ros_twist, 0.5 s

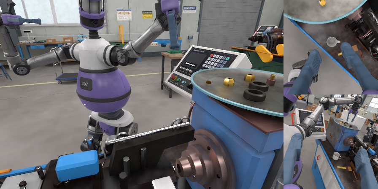R 353 -117 613, -32 94 -7, 95 33 3, 100. L 338 656 537, 3 20 -98, 96 26 9, 40. Camera 852 835 595, -79 -47 -40, -50 86 -1

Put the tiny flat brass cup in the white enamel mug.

right_twist: {linear: {x: 0.000, y: 0.000, z: 0.000}, angular: {x: 0.00, y: 0.00, z: 0.00}}
right_gripper: {position: 0.100}
left_twist: {linear: {x: -0.024, y: 0.129, z: -0.075}, angular: {x: 0.56, y: 0.26, z: -0.16}}
left_gripper: {position: 0.040}
